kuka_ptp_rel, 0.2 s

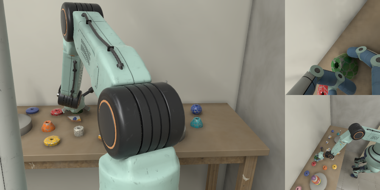R joints -27 58 88 -151 37 -19, 682 294 38, 87 15 -48, -47 -9 -88, 56, tips 0 29 102, 34 20 147, -34 20 147. Torso joints 291. Base. Camera -406 0 514, 93 -1 -37, -1 -100 1

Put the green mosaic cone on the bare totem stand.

PTP_REL {A1 0.03, A2 0.27, A3 -0.28, A4 -0.03, A5 -0.02, A6 0.01}
GRIP(55.6)
